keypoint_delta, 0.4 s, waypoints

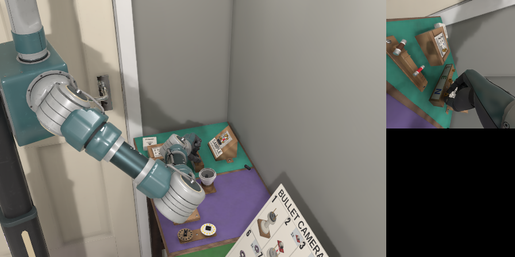R 11 1068 1243, 58 78 23, -28 -7 96, 0, tips 15 36 125, 16 57 126, 6 44 74, -10 40 66, -21 39 60. Base. Camera 1115, 0 60 80, 100 0 0

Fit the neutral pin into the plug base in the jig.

R500495500t501512496i501490496m500500497r500500497l500500497 B500500500
